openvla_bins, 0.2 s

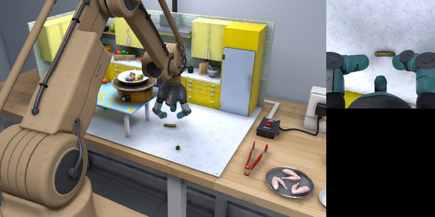R 33 17 1138, 2 88 47, -79 -27 54, 42, tips 0 -31 110, 27 16 110, -27 16 110. Camera 615, -2 -88 -47

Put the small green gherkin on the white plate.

127 137 134 129 129 130 81 128 128 128 128 128 128 128 128 128
